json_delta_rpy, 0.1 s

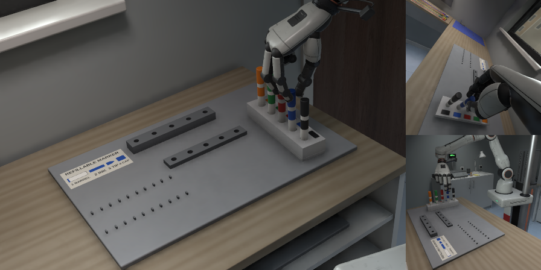R 600 67 158, 1 2 -100, 8 100 2, 8, tips 21 52 176, 34 80 178, 8 81 177, -14 61 80, -31 60 73. Base. Camera -476 557 858, 80 -20 -56, -30 -95 -9

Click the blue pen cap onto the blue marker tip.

{"arm": {"position": {"x": -0.2, "y": -0.3, "z": 0.8}, "grip": 0.00, "thumb": {"thumb_x": -0.5, "thumb_y": -3.3, "thumb_z": 1.6}, "index": {"index_x": 0.4, "index_y": 1.0, "index_z": 0.6}, "middle": {"middle_x": 0.2, "middle_y": 1.3, "middle_z": 0.7}}}
